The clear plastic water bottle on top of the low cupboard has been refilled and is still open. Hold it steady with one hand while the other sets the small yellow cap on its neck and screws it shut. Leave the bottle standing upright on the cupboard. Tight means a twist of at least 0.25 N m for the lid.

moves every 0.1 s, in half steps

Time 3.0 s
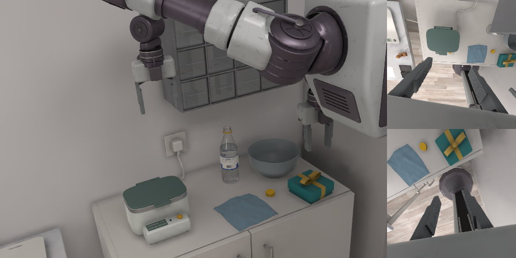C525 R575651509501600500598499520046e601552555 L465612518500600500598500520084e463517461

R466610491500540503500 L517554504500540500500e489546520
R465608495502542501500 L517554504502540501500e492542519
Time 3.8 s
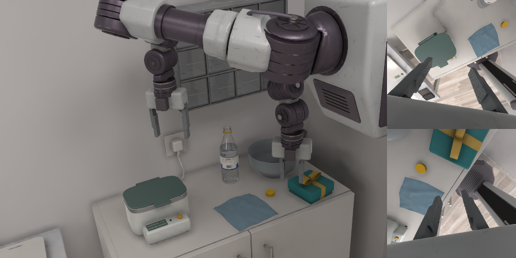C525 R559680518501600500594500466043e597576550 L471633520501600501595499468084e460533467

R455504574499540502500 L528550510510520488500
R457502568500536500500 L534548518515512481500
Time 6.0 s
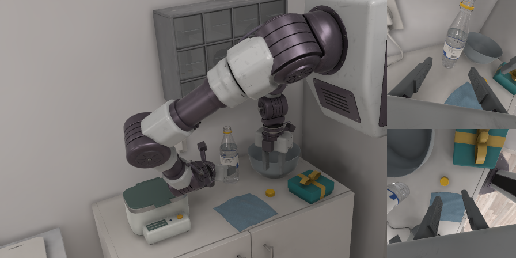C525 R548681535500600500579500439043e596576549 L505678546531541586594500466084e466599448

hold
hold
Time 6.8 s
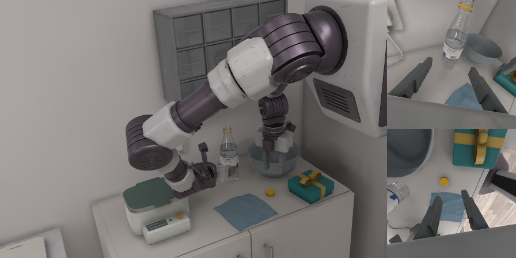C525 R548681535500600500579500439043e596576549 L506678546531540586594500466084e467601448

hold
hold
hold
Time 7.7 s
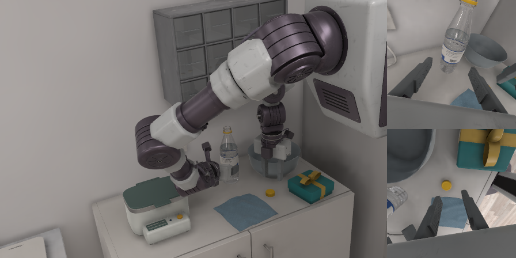C525 R547690538500600500579500439043e595580547 L509681554531539586594500466084e471604453

R494558516 L519514552
R496554515 L519510549
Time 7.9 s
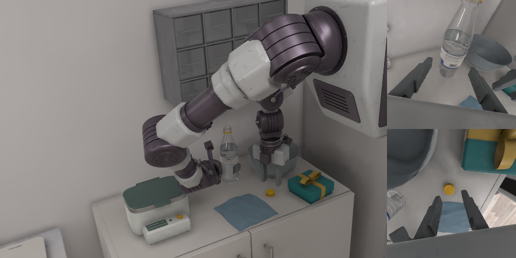C525 R546696540500600500579500439043e593584544 L511683559531539586594500466084e474605458

R496546507 L519504546
R498540506 L519504544
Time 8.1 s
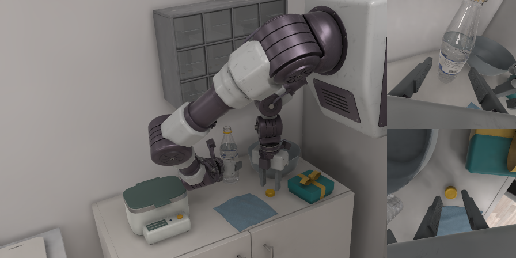C525 R546701541500600500579500439043e592588542 L512683564531539586594500466084e477607461

R502532501 L518502541
R502524501 L518500538
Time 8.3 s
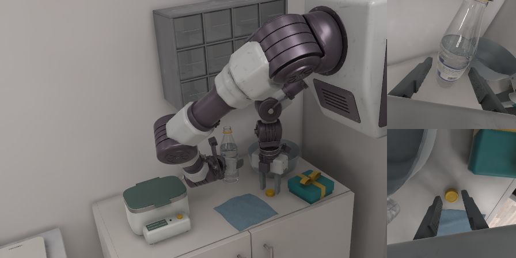C525 R546704541500600500579500439043e591590540 L514684568531539586594500466084e480608464

R503518500 L515500533
R501514498 L511500527
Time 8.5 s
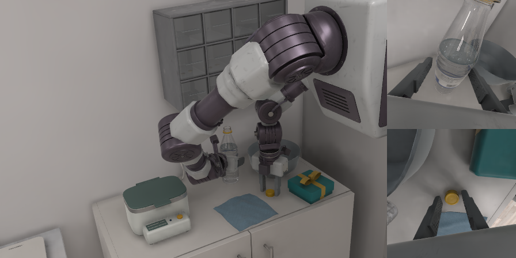C525 R546706541500600500579500439043e590592538 L515684571531539586594500466084e482609467

R503510497 L507500516
L505498509
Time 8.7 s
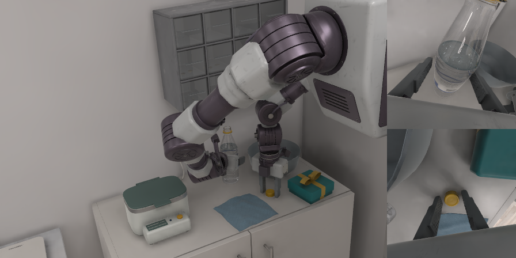C525 R545707541500600500579500439043e590593538 L516684573531540586594500466084e484609469

R504500498
hold
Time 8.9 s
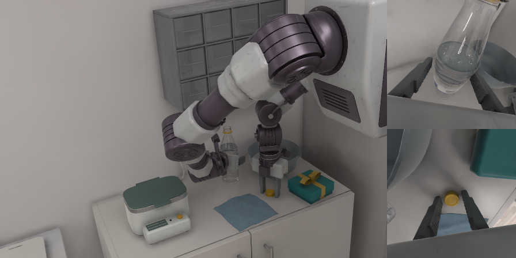C525 R545707541500600500579500439043e590593537 L516684573531540586594500466084e484609469

hold
hold
hold
L501498498
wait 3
R503498500500500500460 L503498497500500500468
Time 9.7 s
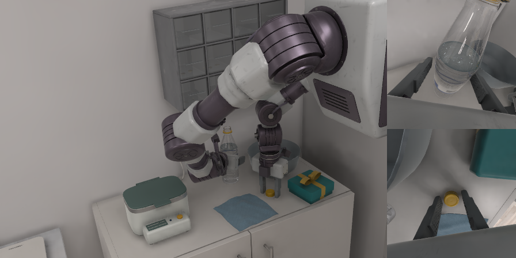C525 R546707541500600500579500439043e590593538 L516684573531540586594500466084e484609469

R503498500500500500460
R501498498500500500460
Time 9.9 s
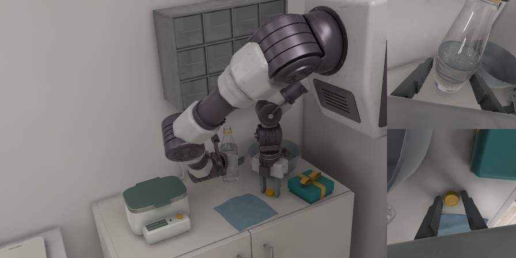C525 R546707541500600500579500439038e590593538 L516684573531540586594500466076e484609469

R501498498500500500462 L503496500
hold
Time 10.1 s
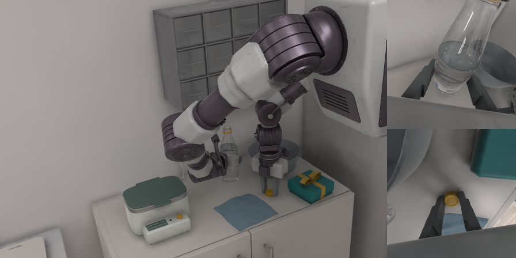C525 R545707541500600500579500439031e590593537 L516684573531540586594500466062e484609469

R504498498
hold
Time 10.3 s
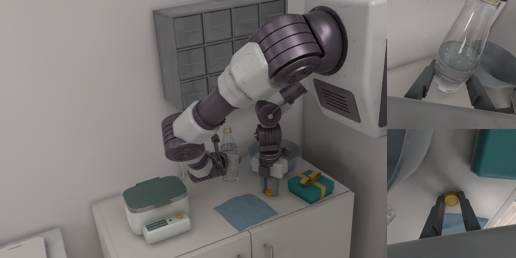C525 R545707541500600500579500439030e590593537 L516684573531540586594500466058e484609469

hold
hold
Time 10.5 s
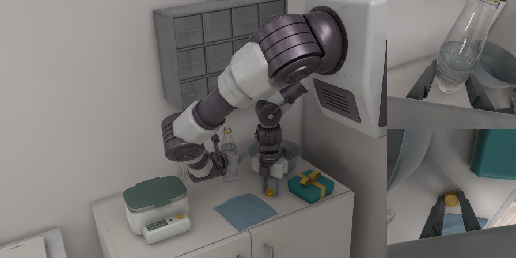C525 R546707541500600500579500439030e590593537 L516684573531540586594500466056e484609469

hold
R503492500 L503494500
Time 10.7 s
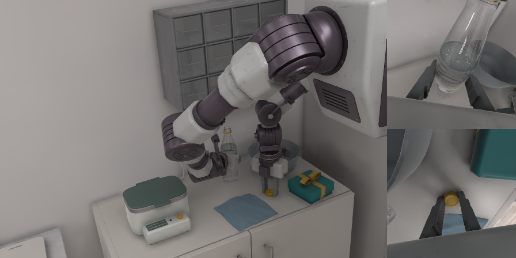C525 R546707541500600500579500439030e590593537 L516684573531540586594500466056e484609469

R501482498 L504490498
R503464497 L507482495500502500500
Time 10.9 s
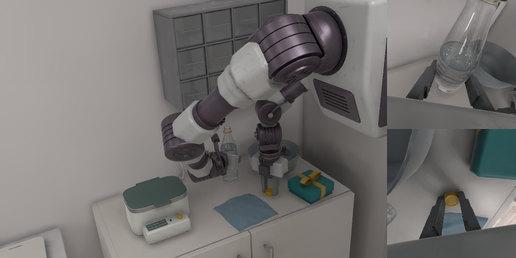C525 R545706541500600500579500439030e590592538 L516684573531540586594500466056e484609469

R504448493499498502500 L512478489500504500500
R505426488499496502500 L525476479502510501500
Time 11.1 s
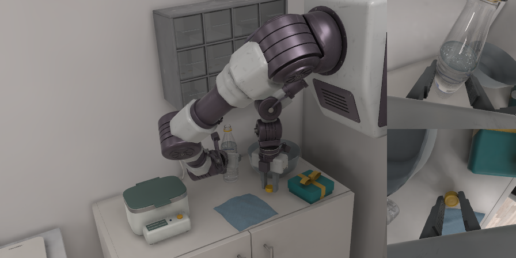C525 R545701541500600500579500439030e591588541 L516682573532540586594500465056e482608468

R508410481500494500500 L538476466502514501500
R507398475500490500500 L554480454500520500500e481482495
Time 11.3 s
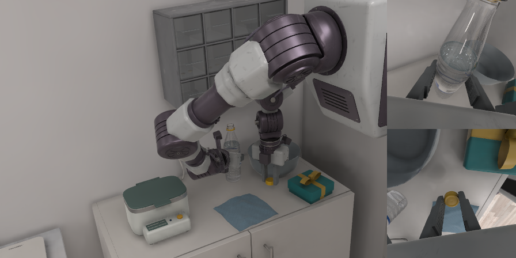C525 R546695540499600500580501440030e594583545 L519681571534540585593500462056e479606467

R510392469498488499500 L564488441500526500500e484484497
R508386465498486499500 L572494435501530498500e490490497
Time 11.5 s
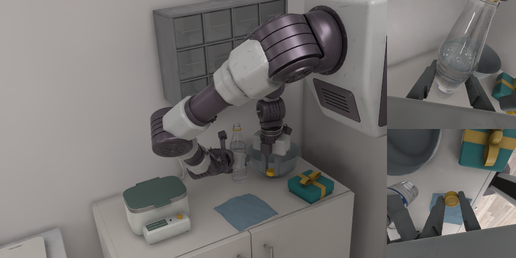C525 R546682537499600500583501444030e595575549 L526679564543540581588500453056e477604466

R508388465498484499500 L573498433500530500500
R504392473501482498500 L568500439500528500500
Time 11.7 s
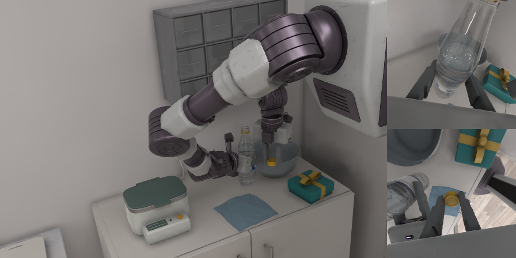C525 R547670533499600500586501449030e596568551 L533679557551540576583500445056e476603465

R500400484501480498500 L557504449500524500500
R492410504498474499500 L543510460500518500500
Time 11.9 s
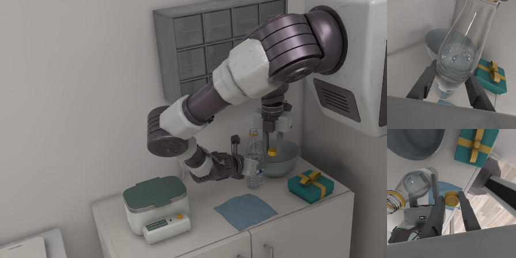C525 R547660531499600501589501455030e595561552 L538680552557540571578500437056e476603465

R484424523498470499500 L530514473500512500500
R477442541498468499500 L517514486
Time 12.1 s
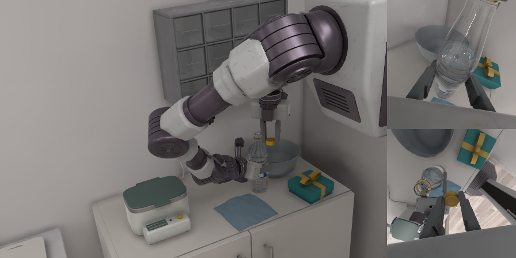C525 R545652534500600500593500464030e595554552 L542681549561540569575500434056e476604465

R472458550500468500500e484446492 L507512495
R476476548500472500500e484456492 L504508498
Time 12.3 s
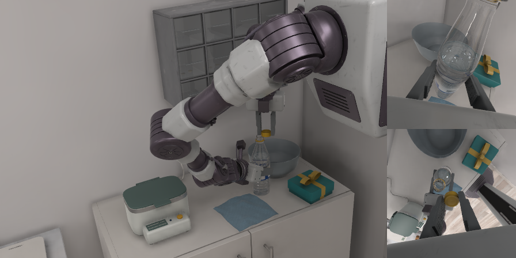C525 R543649537500600500596500472030e594549552 L542683549561540568575500433056e477605465

R481492539502478501500 L501504498
R491508521502488501500
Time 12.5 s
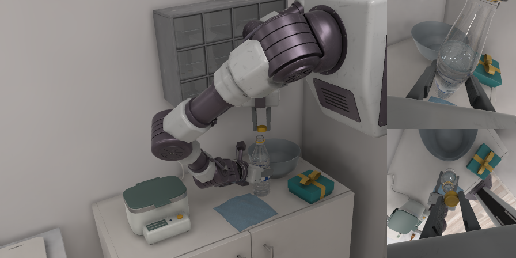C525 R540647543500600500599500483030e592546551 L542684549561540568575500433056e478606465

R497514510502494501500
R502514504500498500500
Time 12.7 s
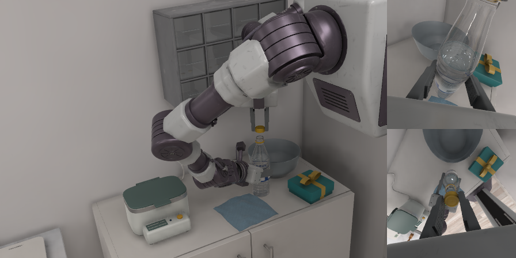C525 R539649544500600500599500485030e591547551 L542684549561540568575500433056e478606465

R503510500
hold
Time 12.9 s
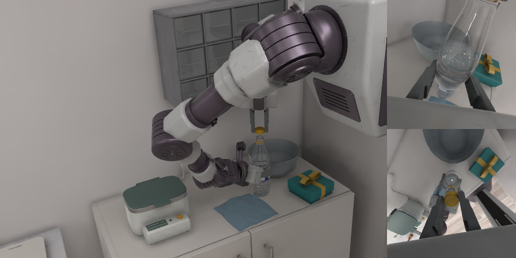C525 R539650545500600500599500486030e591548550 L542684549561540568575500433056e478606465

hold
hold
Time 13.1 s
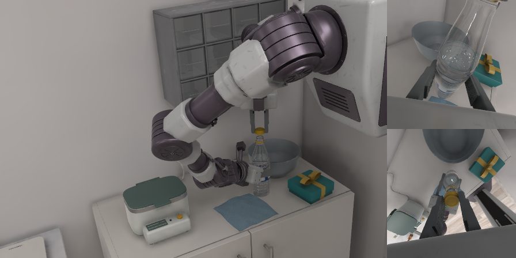C525 R539650545500600500599500485030e591548550 L542684549561540568575500433056e478606465

hold
hold
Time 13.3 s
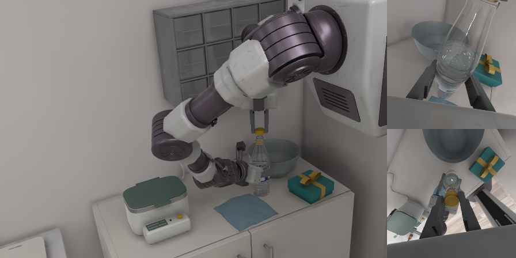C525 R539650545500600500599500485030e591548550 L542684549561540568575500433056e478606465

R503502500
R502506501
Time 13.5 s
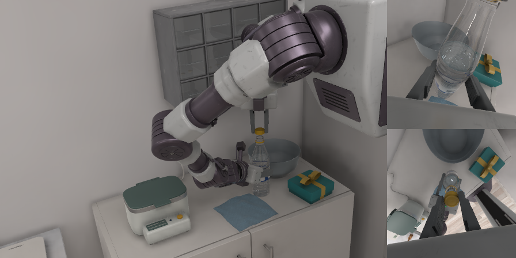C525 R539650545500600500599500485030e591548550 L542684549561540568575500433056e478606465

R503512500
R504514498
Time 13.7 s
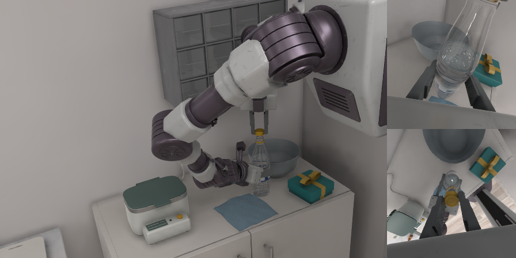C525 R539651545500600500599500485030e591549550 L542684549561540568575500433056e478606465

R504512498
R503506500
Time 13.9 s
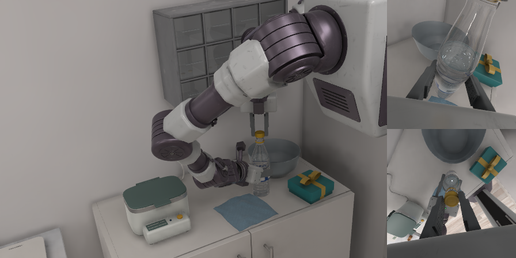C525 R539653545500600500599500485030e591550550 L542684549561540568575500433056e478606465

R503502500
R504502498
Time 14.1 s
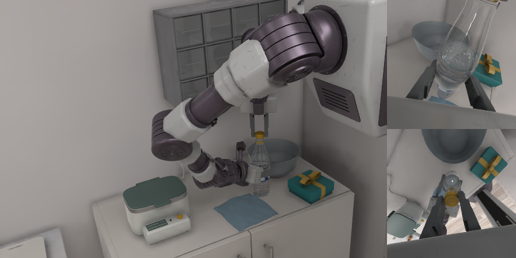C525 R539654545500600500599500485030e591551550 L542684549561540568575500433056e478606465

R504502498
R504504498
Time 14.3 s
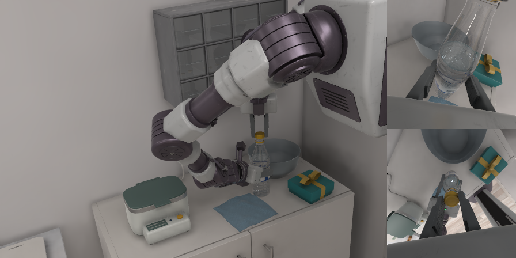C525 R539654545500600500599500486030e591551550 L542684549561540568575500433056e478606465

R504504498
R503506497
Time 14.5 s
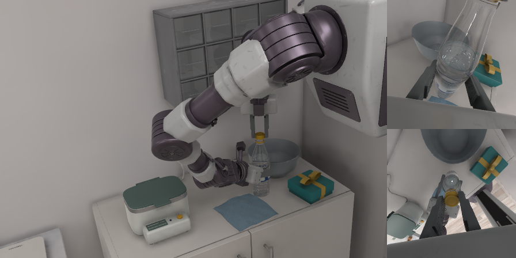C525 R539655545500600500599500485030e590551550 L542684549561540568575500433056e478606465

R501508498
R503508500
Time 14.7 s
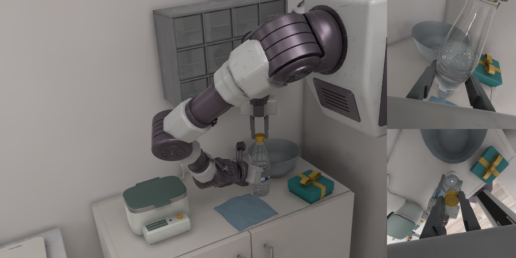C525 R539655545500600500599500485030e590552550 L542684549561540568575500433056e478606465

R504504498
hold
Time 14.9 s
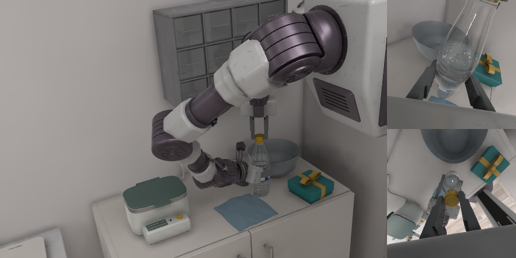C525 R539656545500600500599500485030e590552550 L542684549561540568575500433056e478606465

hold
hold
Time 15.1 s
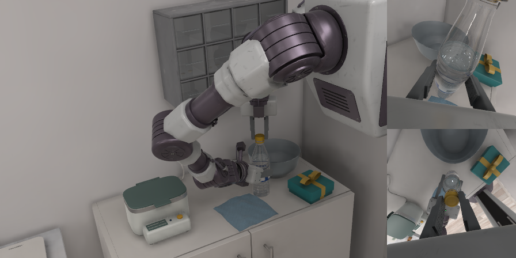C525 R539656545500600500599500485030e590552550 L542684548561540568575500434056e478606465

R504504501500520500500
R506504499500544500500
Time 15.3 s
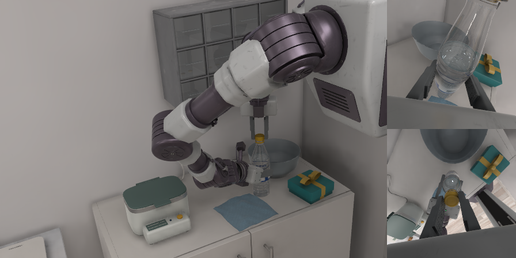C525 R539656545500600500598500482030e590553550 L542684549561540568575500433056e478606465

R506504499500576500500
R504504498500600500500 L503496500503500500500
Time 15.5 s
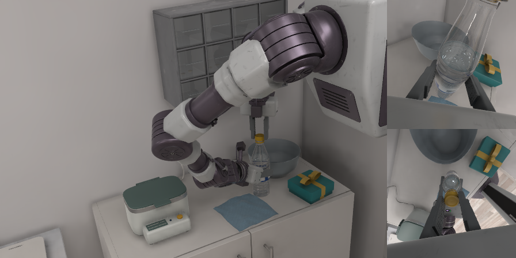C525 R539656545500600500591500459030e591554550 L542684549561541568575500433056e478606465

R504504498500614500500
R504504498500618500500
